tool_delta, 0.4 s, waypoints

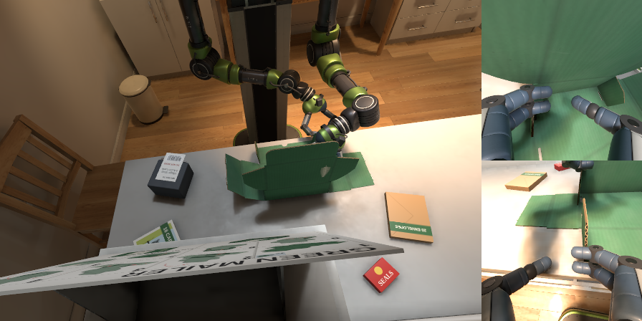R 211 781 608, 18 58 -79, -97 0 -22, 26, tips 0 -22 129, 12 21 130, -12 21 130. L 157 717 407, -38 61 -70, -93 -28 25, 26, tips 0 22 129, 12 -21 131, -12 -22 131. Base. Camera 806, -10 83 55, 99 12 0

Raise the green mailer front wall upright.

R540504505500499500501t500500500i500500500m500500500 L496498505498500498502t500500500i500499500m500494503 B499500500
